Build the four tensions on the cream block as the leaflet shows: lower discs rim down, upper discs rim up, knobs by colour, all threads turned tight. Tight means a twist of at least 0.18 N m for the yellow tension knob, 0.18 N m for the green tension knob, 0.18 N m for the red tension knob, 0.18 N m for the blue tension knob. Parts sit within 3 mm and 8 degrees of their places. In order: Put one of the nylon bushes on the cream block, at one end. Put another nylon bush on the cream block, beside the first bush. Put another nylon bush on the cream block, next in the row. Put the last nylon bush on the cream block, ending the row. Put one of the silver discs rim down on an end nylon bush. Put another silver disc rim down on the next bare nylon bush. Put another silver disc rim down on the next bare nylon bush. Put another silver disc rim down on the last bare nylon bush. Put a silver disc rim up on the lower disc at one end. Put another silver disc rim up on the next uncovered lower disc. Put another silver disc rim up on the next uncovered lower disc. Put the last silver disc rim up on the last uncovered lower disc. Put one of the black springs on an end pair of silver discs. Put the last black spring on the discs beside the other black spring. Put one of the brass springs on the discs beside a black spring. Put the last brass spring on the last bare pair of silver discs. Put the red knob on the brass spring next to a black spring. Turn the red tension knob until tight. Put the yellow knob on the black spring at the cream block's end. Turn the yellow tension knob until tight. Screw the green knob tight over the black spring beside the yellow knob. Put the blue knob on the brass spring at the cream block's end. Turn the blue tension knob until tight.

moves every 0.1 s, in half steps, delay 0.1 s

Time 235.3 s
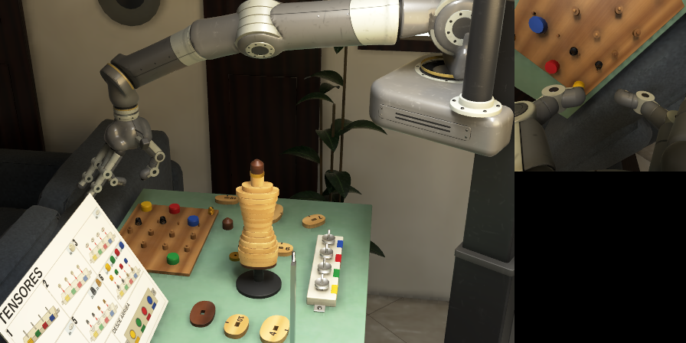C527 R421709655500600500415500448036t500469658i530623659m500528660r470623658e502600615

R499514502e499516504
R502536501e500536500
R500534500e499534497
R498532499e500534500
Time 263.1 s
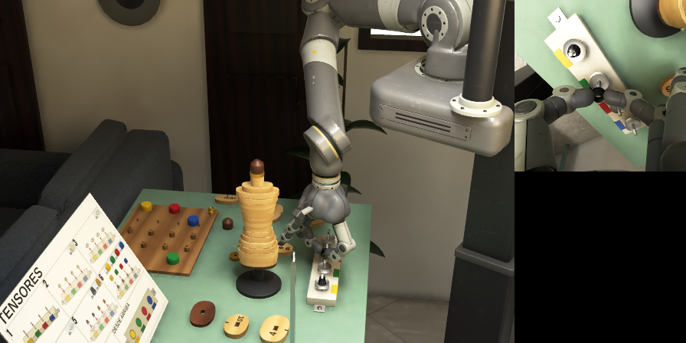C527 R536724595500600500432500573010t500481658i530606671m500514660r470600674e542605680

hold
R500500500500500500500
R499500502
R499500502501500498500
R499502504
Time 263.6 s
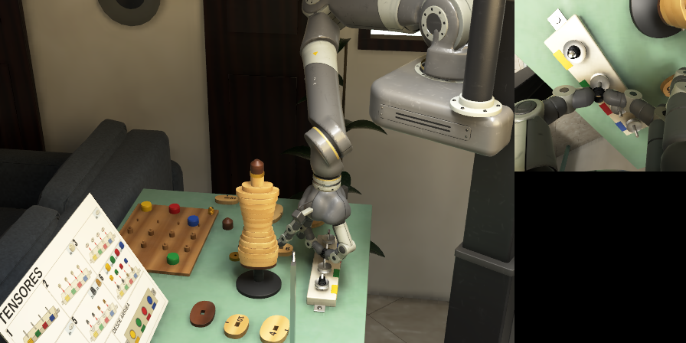C527 R536725595499600500432500574010t500481658i530606671m500514660r470600674e542606680

R499506502
R499508502
R500510500
R500510500
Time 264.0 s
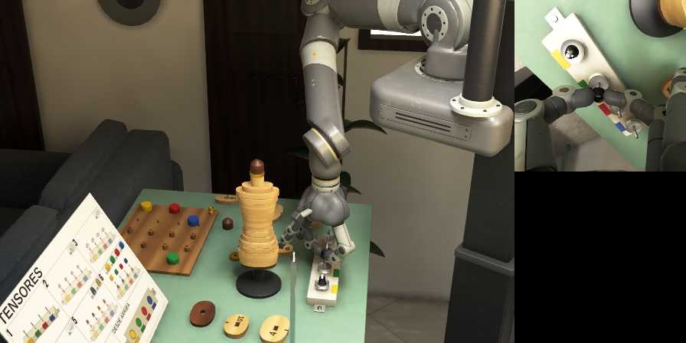C527 R536726596500600500432500574010t500481658i530606671m500514660r470600674e542606680

R500510500
R500510500
R500510500
R500510500
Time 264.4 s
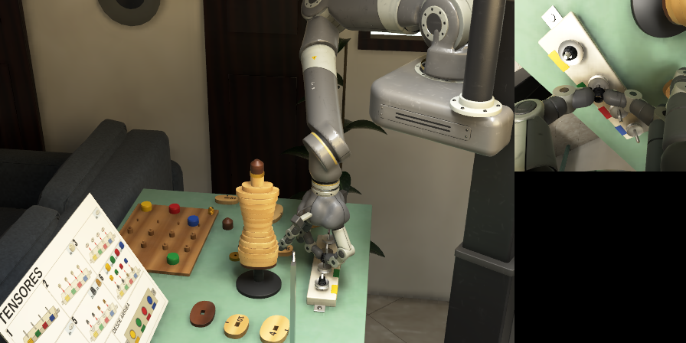C527 R536728596500600500432500574010t500481658i530606671m500514660r470600674e542608680

R500510500e505510504
R500510500e506514502
R500510500
R500510500
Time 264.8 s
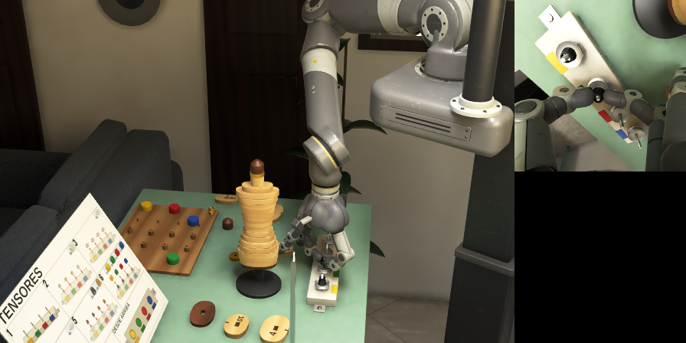C527 R536731595500600500432500574010t500481658i530606671m500514660r470600674e543610680

R500506500
hold
hold
Rt500502499i500503498m500497499
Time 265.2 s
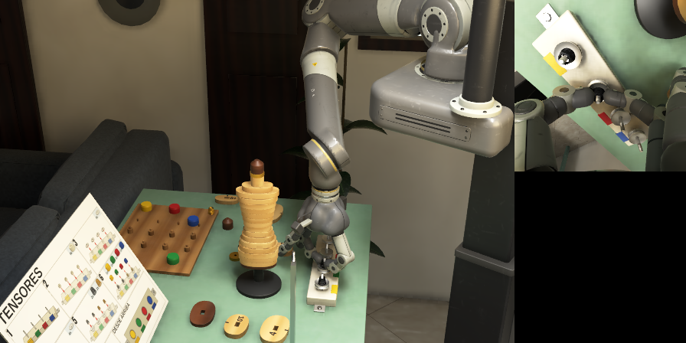C527 R536732596500600500432500574010t500481658i530606671m500514660r470600674e542611679

Rt500499500i500501500m500499500
Rt500498500m500502500
Rt500497500m500503500
Rt500496500i500499500m500504500
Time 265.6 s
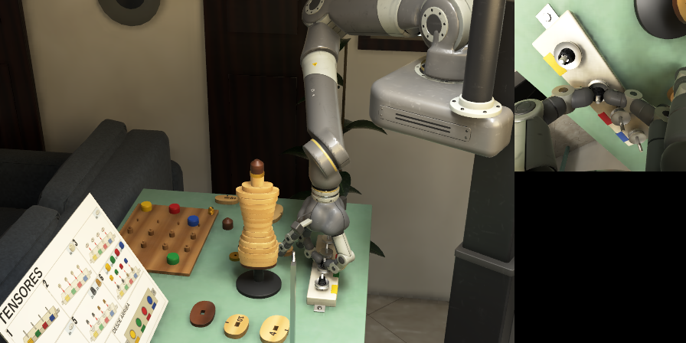C527 R536732596500600500432500574012t500479658i530606671m500515661r470600674e542611679

Rt500494500i500505497m500508500r500507496
Rt500496500i500512492r500515491
Rt500498500i500514490r500516490
Ri500508494r500515490
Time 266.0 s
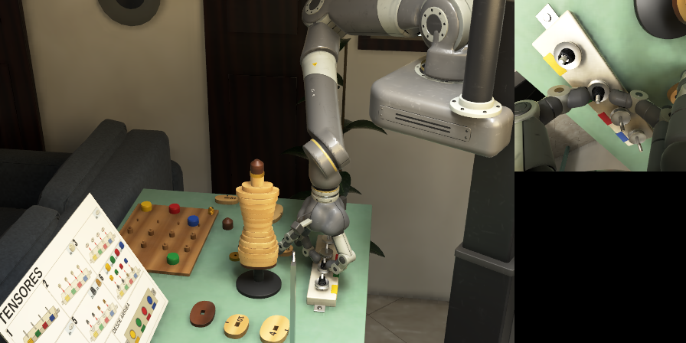C527 R536732596500600500432500574024t500475658i530613666m500522660r470609669e542611679

Ri500505496r500511491
Ri500505495r500508494
Ri500505495
hold
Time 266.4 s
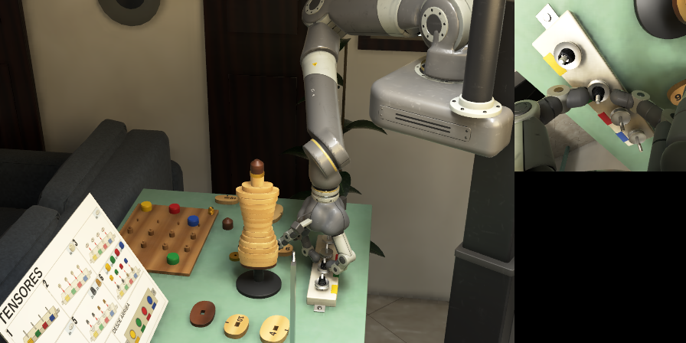C527 R536732596500600500432500574025t500474658i530619662m500523660r470621660e542611679

Rr500505496
R500492500i500508493
R500476500r500502498
R501464504500496500500i500505496r500501499
R503462510500490500500i500502498e504462508
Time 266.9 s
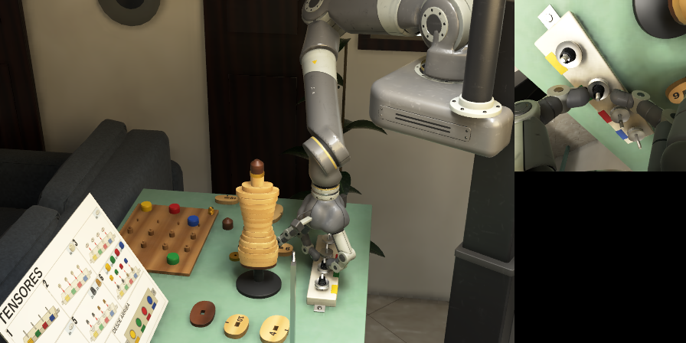C527 R536729596500600500432500574025t500474658i530623659m500523660r470625657e542609680

R502470518500482500500e514464516
R503484527500474500500e514466514
R503494533501468498500e512464513
R502502537501466498500e515470512
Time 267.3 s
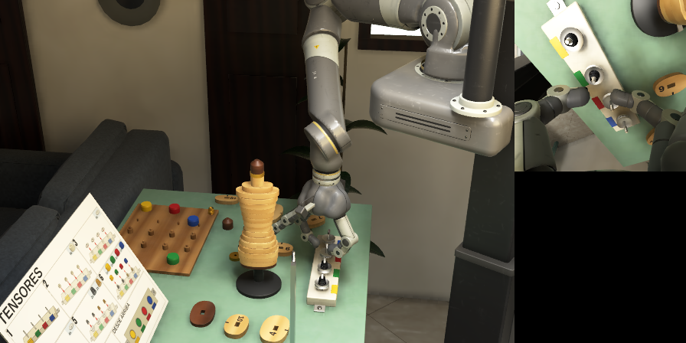C527 R536723599500600500423500564025t500474658i530625657m500523660r470625657e544601682

R497506544500466500500
R491506550500466500500
R480506556498466499500e519456511
R467504567498466499500e522452510
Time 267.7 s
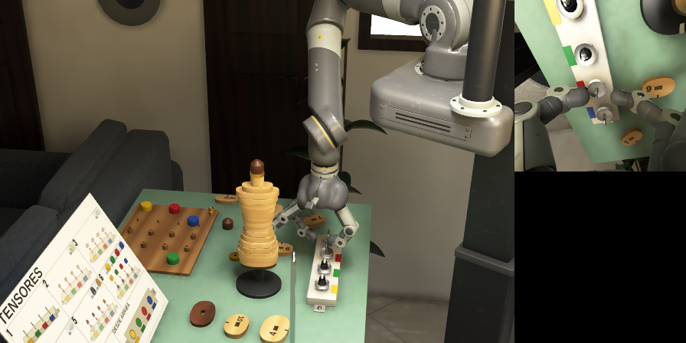C527 R536724609500600500409500541025t500474658i530625657m500523660r470625657e548593685

R454500575500470500500e519450507
R442496579500476500500e511448500
R434496576500482500500e502452494
R427498572500486500500e496466492
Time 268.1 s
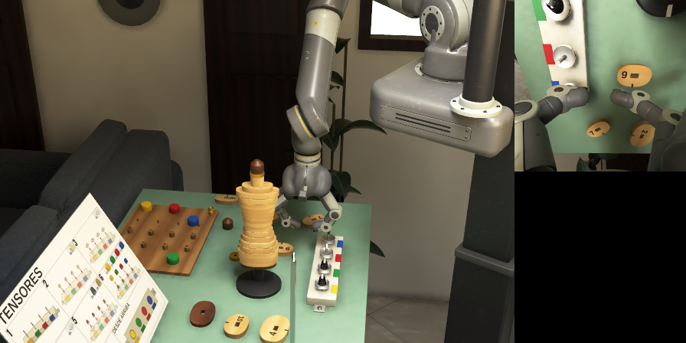C527 R526724625501600500402501519025t500474658i530625657m500523660r470625657e551582686

R424502568500490500500e494480494
R422504568500494500500e488490491
R419504564e489502494
R418504562501498503500e491516497
